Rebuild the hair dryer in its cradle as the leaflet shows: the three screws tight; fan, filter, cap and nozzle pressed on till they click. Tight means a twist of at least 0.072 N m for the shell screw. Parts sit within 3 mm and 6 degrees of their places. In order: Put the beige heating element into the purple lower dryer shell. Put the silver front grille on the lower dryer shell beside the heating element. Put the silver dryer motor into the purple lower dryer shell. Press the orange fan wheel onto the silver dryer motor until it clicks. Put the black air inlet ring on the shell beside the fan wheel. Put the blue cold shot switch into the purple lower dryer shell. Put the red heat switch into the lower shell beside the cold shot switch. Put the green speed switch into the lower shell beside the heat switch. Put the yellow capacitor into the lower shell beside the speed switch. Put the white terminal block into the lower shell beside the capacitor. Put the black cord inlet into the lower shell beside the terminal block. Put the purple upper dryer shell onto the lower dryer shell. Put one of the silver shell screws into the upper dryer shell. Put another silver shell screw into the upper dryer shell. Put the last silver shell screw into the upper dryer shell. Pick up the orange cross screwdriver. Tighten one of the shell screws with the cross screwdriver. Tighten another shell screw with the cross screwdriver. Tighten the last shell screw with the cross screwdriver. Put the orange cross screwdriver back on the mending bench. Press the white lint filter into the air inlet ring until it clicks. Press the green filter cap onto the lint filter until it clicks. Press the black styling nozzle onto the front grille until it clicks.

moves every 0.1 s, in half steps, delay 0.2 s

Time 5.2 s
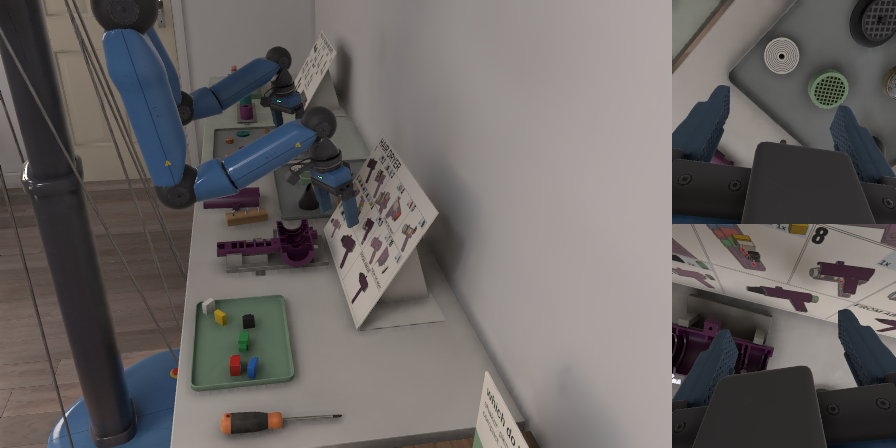C530 R504662554520598505558493419094e420632532 L469663686513599508572496430094e395628644

R497500553505498496500
R496500579507498495500
R494502596509498495500
R494504607510496492500
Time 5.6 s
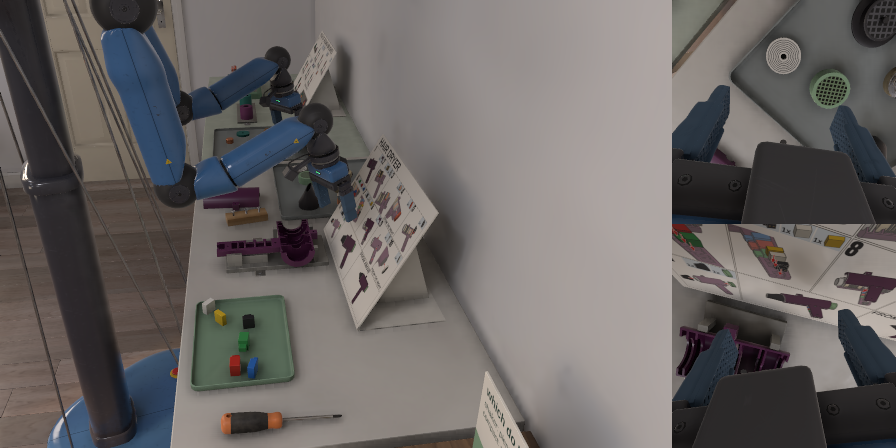C530 R503662564522597508559493419093e420632533 L468663686513599508572496431094e395628644

R494506612510496492500
R494508614510496492500
R494512612510498494500
R494514612510498494500
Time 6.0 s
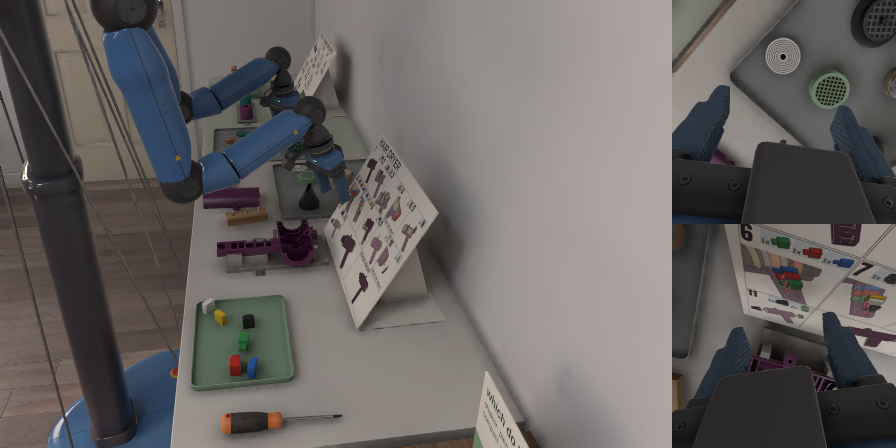C530 R502664589527595515561495421068e422631538 L468663687513599508572496431094e395628644

R494514612510496492500
R494514612510496492500
R494516612510496492500
R493520610510496492500
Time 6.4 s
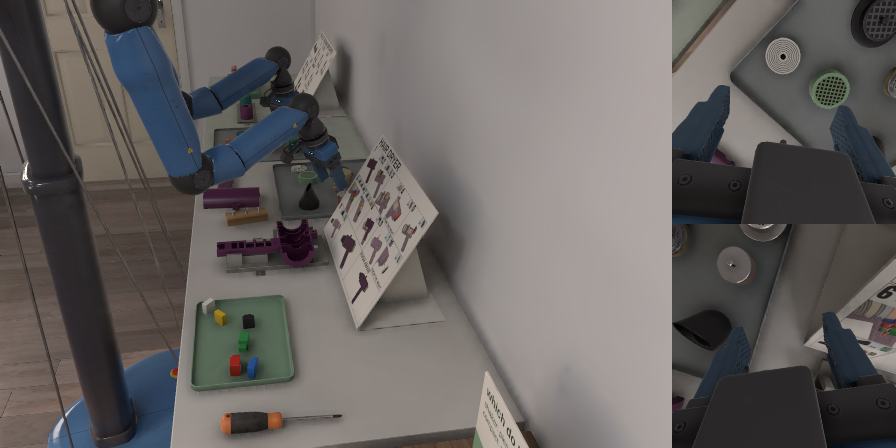C530 R500667613532592521562497422068e426629546 L468663686513599508572496431094e395628644

R494522607510498492500
R494524603510498494500
R495524594510496494500
R496520572507498495500
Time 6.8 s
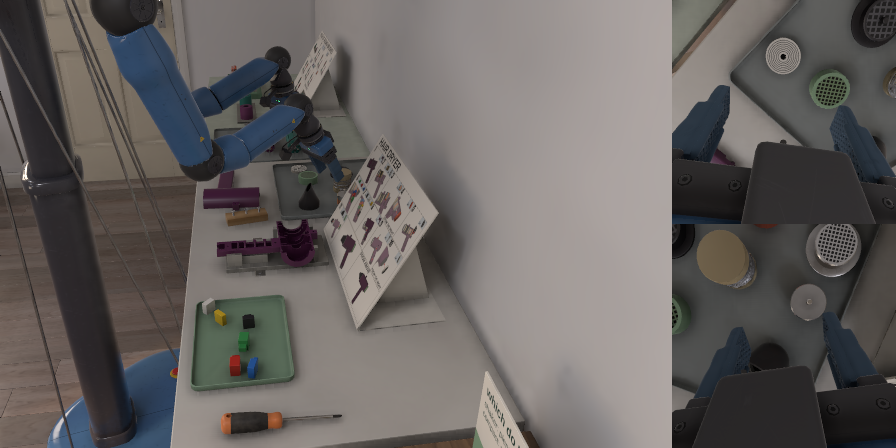C530 R499672637536589528563499423068e429626557 L468663687513599508572496431094e395628644

R497514548505498496500
R499506524
R500500506
hold
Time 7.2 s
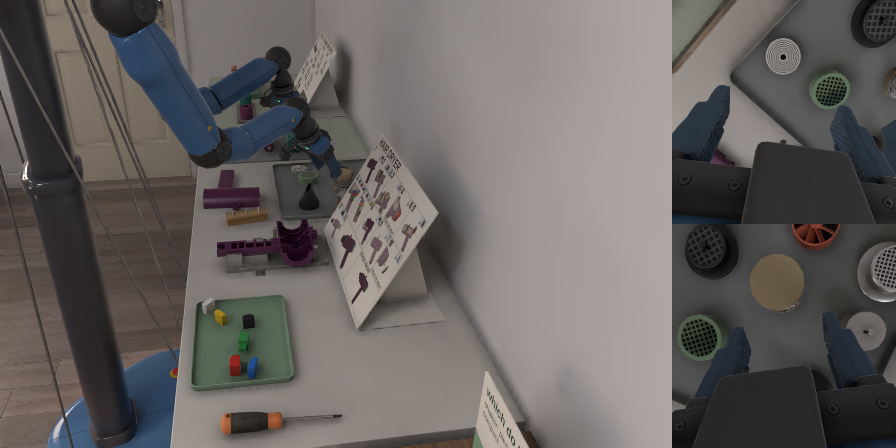C530 R498676649538587532565499424068e431623563 L468663687513599508572496431094e395628644

hold
hold
R511518506
R520534514
